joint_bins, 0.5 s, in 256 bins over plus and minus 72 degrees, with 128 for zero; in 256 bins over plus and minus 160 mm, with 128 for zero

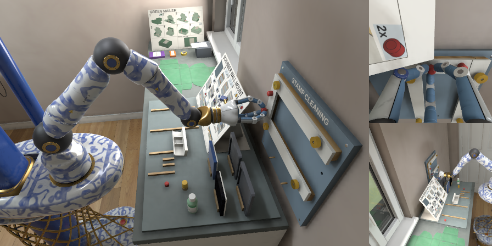R joints -11 40 -5 107 9 -57 29, 759 55 273, 100 0 0, 0 -50 87, 11, tips 0 -12 146, 14 8 145, -11 6 146. Torso joints 590. Base. Camera 460 -555 801, 3 74 -67, 100 -8 -4

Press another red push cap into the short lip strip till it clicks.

127 128 128 128 129 128 127 1 128 123 131 134 131 134 122 132 133 128 128 128 128
